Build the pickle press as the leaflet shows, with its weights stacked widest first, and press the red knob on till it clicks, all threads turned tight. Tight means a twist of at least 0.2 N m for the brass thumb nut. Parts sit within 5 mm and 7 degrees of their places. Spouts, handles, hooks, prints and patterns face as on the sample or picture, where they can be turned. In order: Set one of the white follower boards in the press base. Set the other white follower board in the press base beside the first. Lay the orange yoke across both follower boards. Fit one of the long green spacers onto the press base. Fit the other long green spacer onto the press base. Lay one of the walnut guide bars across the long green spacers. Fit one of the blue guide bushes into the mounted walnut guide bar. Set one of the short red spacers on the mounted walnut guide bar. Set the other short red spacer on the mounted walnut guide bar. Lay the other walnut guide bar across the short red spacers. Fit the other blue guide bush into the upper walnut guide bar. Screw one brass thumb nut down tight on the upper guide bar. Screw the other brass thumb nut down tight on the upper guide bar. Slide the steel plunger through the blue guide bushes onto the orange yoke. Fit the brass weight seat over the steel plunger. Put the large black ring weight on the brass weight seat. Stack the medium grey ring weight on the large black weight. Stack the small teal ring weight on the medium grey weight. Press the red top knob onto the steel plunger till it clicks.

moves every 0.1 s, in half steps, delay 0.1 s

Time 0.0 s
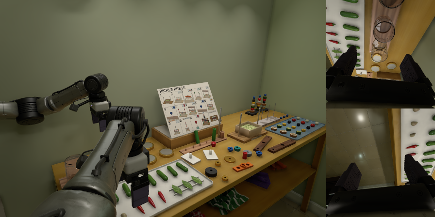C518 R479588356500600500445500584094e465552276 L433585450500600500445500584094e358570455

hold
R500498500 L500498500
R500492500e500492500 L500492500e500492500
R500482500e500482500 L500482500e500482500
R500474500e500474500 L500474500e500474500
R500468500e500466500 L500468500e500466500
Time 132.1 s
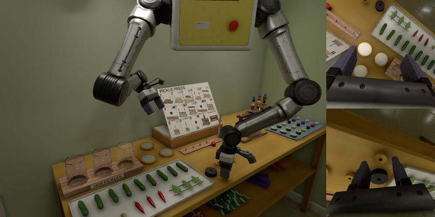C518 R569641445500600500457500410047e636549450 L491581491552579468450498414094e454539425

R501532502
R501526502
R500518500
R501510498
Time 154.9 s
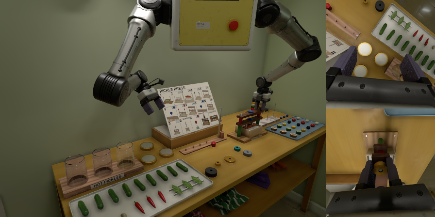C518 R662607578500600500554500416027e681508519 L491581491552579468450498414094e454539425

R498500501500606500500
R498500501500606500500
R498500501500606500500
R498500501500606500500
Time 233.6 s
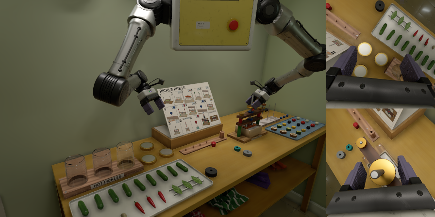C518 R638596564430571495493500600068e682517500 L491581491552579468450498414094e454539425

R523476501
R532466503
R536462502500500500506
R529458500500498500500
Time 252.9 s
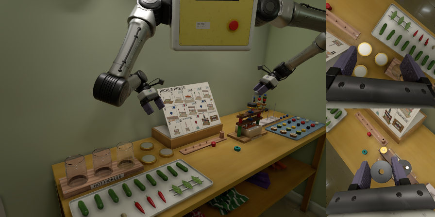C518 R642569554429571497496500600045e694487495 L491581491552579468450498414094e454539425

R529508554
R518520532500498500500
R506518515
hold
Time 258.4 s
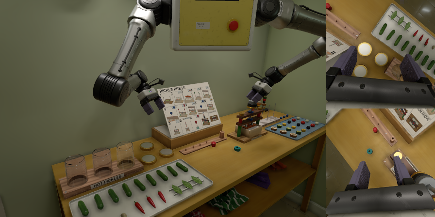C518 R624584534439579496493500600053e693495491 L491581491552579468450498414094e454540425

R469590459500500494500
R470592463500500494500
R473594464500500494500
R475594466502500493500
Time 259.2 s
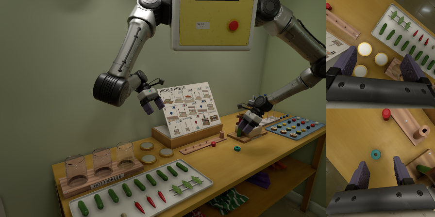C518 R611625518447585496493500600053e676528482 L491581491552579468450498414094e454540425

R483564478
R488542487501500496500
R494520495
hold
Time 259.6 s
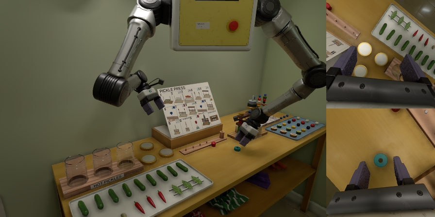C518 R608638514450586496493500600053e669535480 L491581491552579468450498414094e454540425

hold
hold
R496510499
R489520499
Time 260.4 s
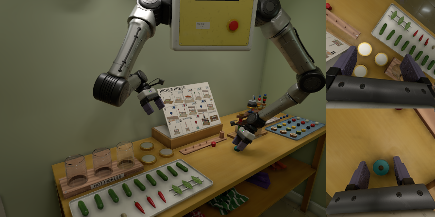C518 R604644513450587496493500600053e664540481 L491581491552579468450498414094e454540425

R496508499
hold
hold
R500500500500500500460
R500500500500500500460
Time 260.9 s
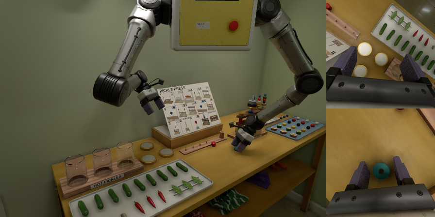C518 R604645513450587496493500600053e663541481 L491581491552579468450498414094e454540425

R500500500500500500460
R500500500500500500460
R500500500500500500462
hold
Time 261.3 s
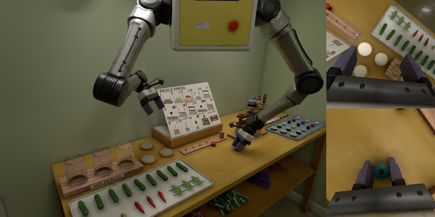C518 R604645513450587496493500600034e663541481 L491581491552579468450498414094e454540425

R500498500
R501484502e512488507
R504464505500496500500
R510442514500486500500
R516424518500476500500
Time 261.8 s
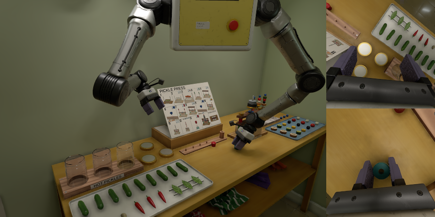C518 R604640514450587495490500600034e668536482 L491581491552579468450498414094e454539425

R518410526500468500500
R521404529498466501500
R522404531498466501500
R522404531501466502500
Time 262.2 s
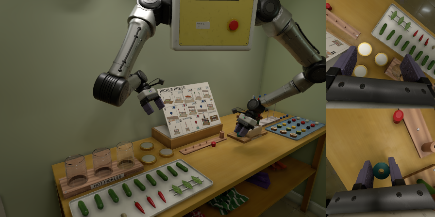C518 R608620520453587483467500594034e678524490 L491581491552579468450498414094e454539425

R522404531501466502500
R525406534500466500500
R528410540498466501500
R532414545498466501500
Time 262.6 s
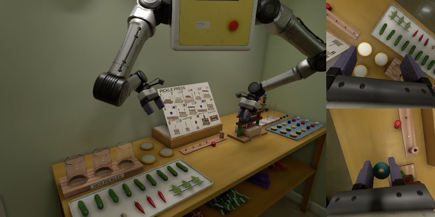C518 R614599527459587472444500583034e685512497 L491581491552579468450498414094e454539425

R534422550500464500500
R537430554500464500500
R538438558500464500500
R541446561500466500500
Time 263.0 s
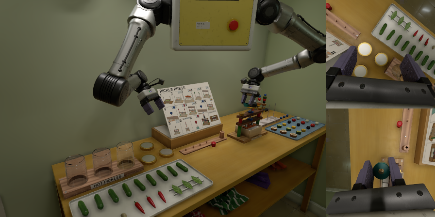C518 R622582538468587462423500564034e687506503 L491581491552579468450498414094e454539425

R545454568500468500500
R548460571500470500500
R551464574499472498500
R551468574499472498500
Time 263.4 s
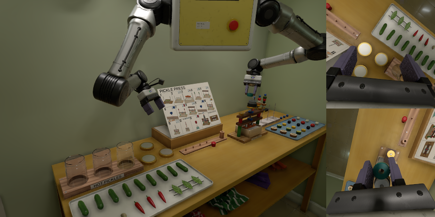C518 R632572553478587455410499544034e685505511 L491581491552579468450498414094e454539425

R542480563500470500500
R531494547500470500500
R519514528499476498500
R511524516502484499500
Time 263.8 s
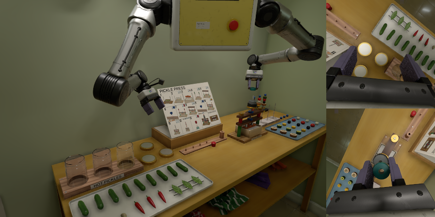C518 R640569566488586451403500523034e681508519 L491581491552579468450498414094e454539425

R506518507
R502506501
hold
hold
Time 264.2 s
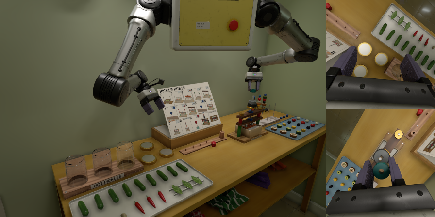C518 R641572567490587451402499519034e680509519 L491581491552579468450498414094e454539425

R498504486
R498510473
R498514473
R497514484498500501500
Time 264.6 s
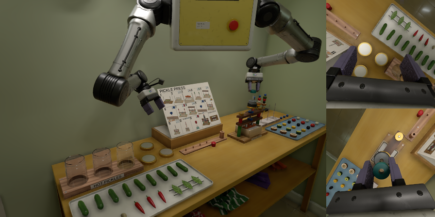C518 R641574563490587451402500519034e681508517 L491581491552579468450498414094e454539425

R498514492
R499514496
R500512500
R500510500
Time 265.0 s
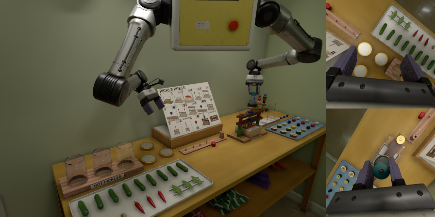C518 R641577562490586450402500519034e681510516 L491581491552579468450498414094e454539425

R500506500
hold
hold
R500512500
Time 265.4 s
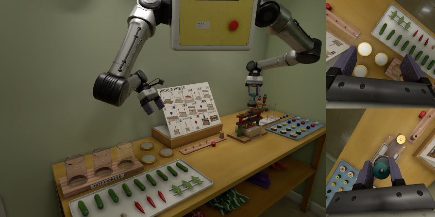C518 R641578562490586451402499519034e681510516 L491581491552579468450498414094e454539425

R500522500
R498526499
R498524501
R498518501
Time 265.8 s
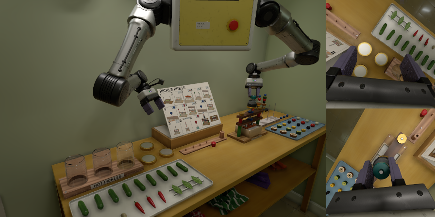C518 R641583562490586450402500519034e679513517 L491581491552579468450498414094e454539425

R500512500
R501506502
hold
hold
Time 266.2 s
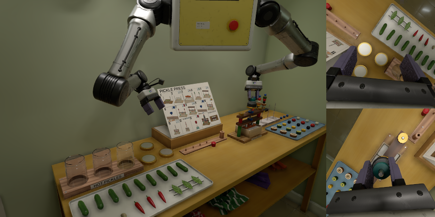C518 R640585562490586450402500519034e678514517 L491581491552579468450498414094e454539425

hold
R499500498500500500512
hold
hold
hold
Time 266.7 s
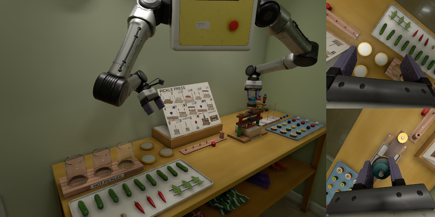C518 R640585562490586450402500519040e678514517 L491581491552579468450498414094e454539425

hold
hold
R501498502
R501484502
R500468500
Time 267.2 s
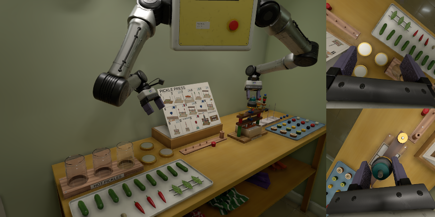C518 R640584562490586450402500519046e679513517 L491581491552579468450498414094e454539425

R499456498502500499500
R492452494502498499500
R473460485508488498500
R452474472514480498500
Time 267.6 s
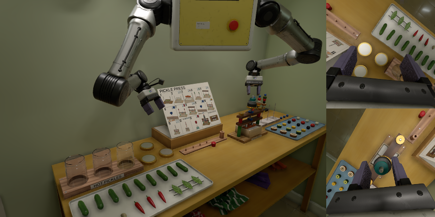C518 R639575561492587452401500517046e682509516 L491581491552579468450498414094e454539425

R432502462515476500500e499504498
R422526454515476500500
R418544455515478500500
R422554454513480500500
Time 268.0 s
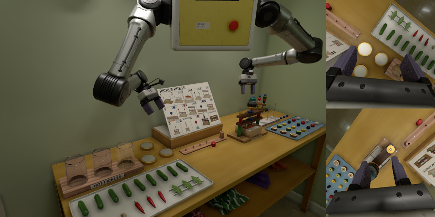C518 R624577552501592462400500499046e679513515 L491581491552579468450498414094e454539425

R425558460513480502500
R428562461515478502500
R430568462516476504500
R433572464514476504500
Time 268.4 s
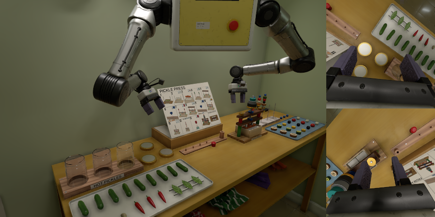C518 R607590543505596473402500483046e671525515 L491581491552579468450498414094e454539425

R437574464514478504500
R438576466514480504500
R442580467514480504500
R443582471514480504500
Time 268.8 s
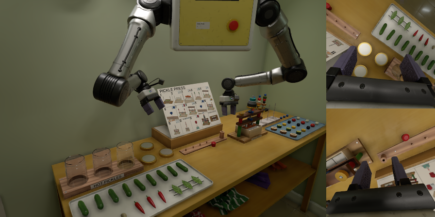C518 R593607536506598484406500466046e661537512 L491581491552579468450498414094e454539425

R445582470514480506500
R445582470512480507500
R448580472511480507500e449536490
R453574474511482507500e452530491
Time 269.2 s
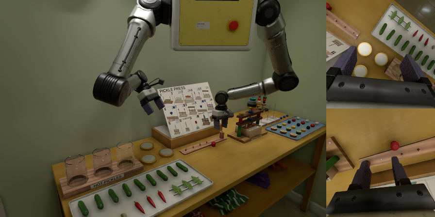C518 R581626529503600494412500452046e649547509 L491581491552579468450498414094e454539425

R466558483510486505500
R480540489505490503500
R491518497502496501500
hold
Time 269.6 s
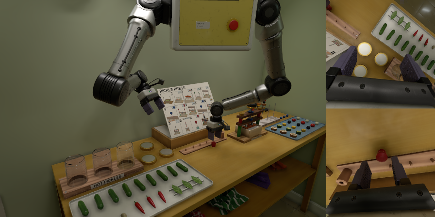C518 R574637526500600500417500444046e643550507 L491581491552579468450498414094e454539425

hold
hold
R502512499
R502526499
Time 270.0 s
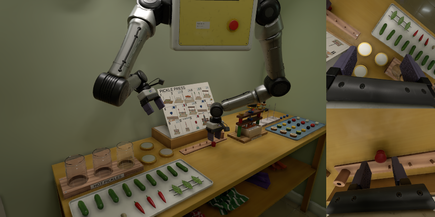C518 R574637526500600500417500444046e643550507 L491581491552579468450498414094e454539425

R499532498
R500530500
R500526500
R500518500
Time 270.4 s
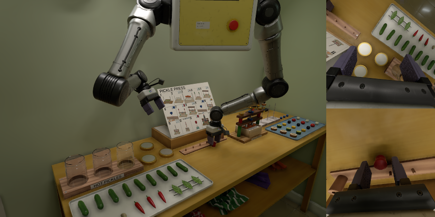C518 R575644525500600500417500444046e639552506 L491581491552579468450498414094e454539425

R500510500
hold
hold
R500500500500500500460
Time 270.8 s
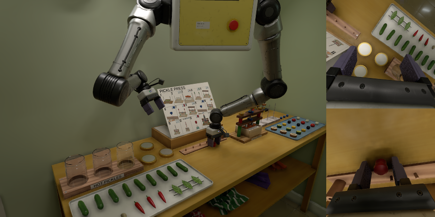C518 R575646525500600500417500444046e639553506 L491581491552579468450498414094e454539425

R500500500500500500460
R500500500500500500460
hold
R500500500500500500463
hold
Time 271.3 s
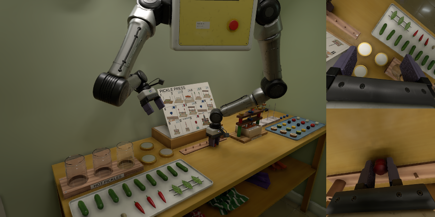C518 R575646525500600500417500444026e639553506 L491581491552579468450498414094e454539425

R500496500
R501482502
R506464507
R521444515
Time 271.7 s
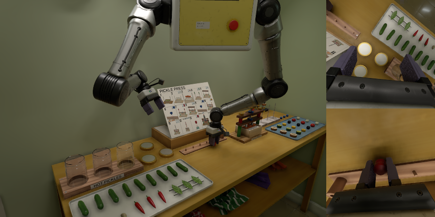C518 R575642526500600500417500444026e641551506 L491581491552579468450498414094e454539425

R538428522e558466518
R548420529
R551414533
R551412533
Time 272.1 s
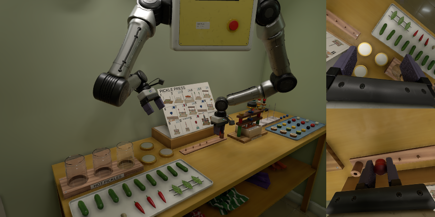C518 R585625532500600500417500444026e655543510 L491581491552579468450498414094e454539425

R553414532
R556416535
R559418537
R562420540
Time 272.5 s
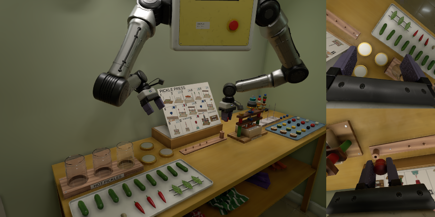C518 R597606539500600500417500444026e668530512 L491581491552579468450498413094e454539425

R564424541
R567428543e551426510
R569432544
R572436547
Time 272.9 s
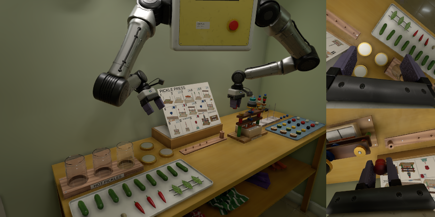C518 R611590549500600500417500444026e679514514 L491581491552579468450498413094e454539425

R574442547
R577444548
R577446548
R572452547
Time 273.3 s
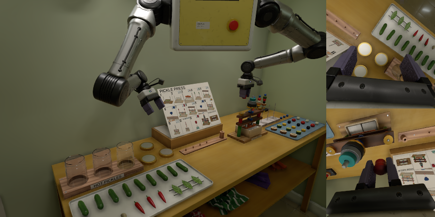C518 R628577559500600500417500444026e687500511 L491581491552579468450498413094e454539425

R563462542
R546482530
R530500518
R513506509
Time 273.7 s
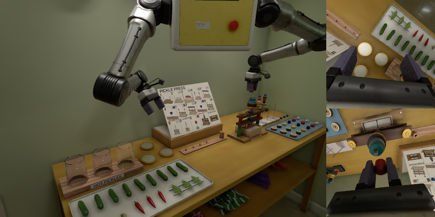C518 R639572566500600500417500444026e689494510 L491581491552579468450498414094e454539425

hold
R500500500
hold
R501502498
R505508494
R509516489
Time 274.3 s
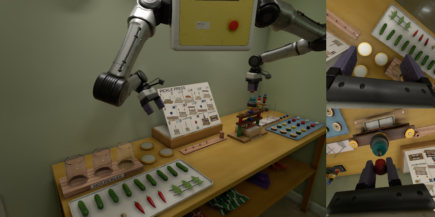C518 R640573566500600500417500444026e689494510 L491581491552579468450498414094e454539425

R508516491
R505514494
R502514499
R502512499
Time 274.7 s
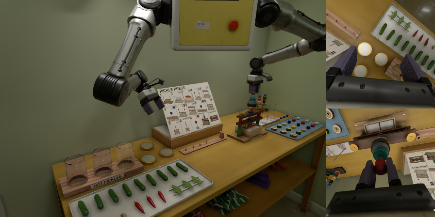C518 R641576565500600500417500444026e689495509 L491581491552579468450498414094e454539425

R500510500
R500510500
hold
hold
